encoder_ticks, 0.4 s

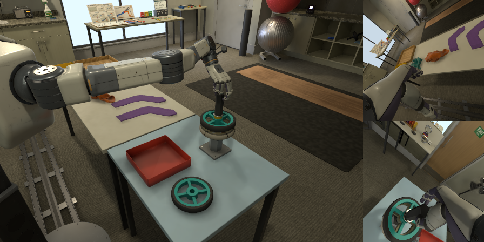R joints 94 48 -99 49 63 -106 116, 594 -578 311, 0 0 -100, -50 -87 0, 40, tips 15 20 124, 24 74 125, 6 75 125, -10 40 66, -21 39 60. L joints -18 70 51 120 77 -92 14, 404 477 397, 0 0 -100, -100 0 0, 96, tips 15 12 123, 21 -106 124, 4 -106 125, -13 -107 122, -28 -104 102. Torso joints 741. Base. Camera -328 -791 765, 77 34 -54, 40 -92 0
3121,2592,925,2604,2766,843,3372,40,15,20,124,24,74,125,6,75,125,-10,40,66,-21,39,60,1848,2840,2632,3416,2930,1005,2204,96,15,12,123,21,-106,124,4,-106,125,-13,-107,122,-28,-104,102,741,0,0,2048

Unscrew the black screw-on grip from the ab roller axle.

3113,2593,927,2605,2766,849,3376,13,17,43,118,22,62,123,6,63,122,-10,40,64,-21,39,58,1848,2841,2631,3416,2930,1006,2205,96,15,12,123,21,-106,124,4,-106,125,-13,-107,122,-28,-104,102,740,0,0,2048
